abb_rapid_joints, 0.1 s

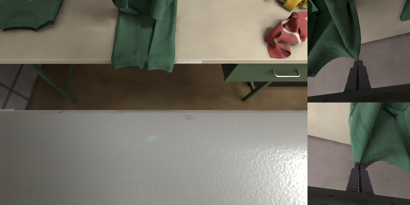R joints 97 11 -78 60 -129 61 45, 773 -35 1161, 83 15 -53, -18 98 0, 3. L joints 104 30 -91 70 65 -51 -140, 773 163 1161, 83 -15 -53, 17 99 0, 2. Torso joints 355. Base. Head 0 66. Camera 130 0 1301, 41 0 -91, 0 -100 0
T_ROB_R: MoveAbsJ [96.8,11.1,-77.6,60.3,-129.4,60.7,44.9], vmax, fine, tool0;
T_ROB_R: g_MoveTo 3.3;
T_ROB_L: MoveAbsJ [103.8,29.8,-91.1,69.8,65.4,-50.9,-139.6], vmax, fine, tool0;
T_ROB_L: g_MoveTo 2.0;
Set_torso [355.3];
Set_base [0.0,0.0,0.0];
Set_head [0.0,65.9];

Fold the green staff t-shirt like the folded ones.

T_ROB_R: g_MoveTo 5.5;
T_ROB_L: g_MoveTo 4.4;
Set_base [0.1,0.0,0.0];
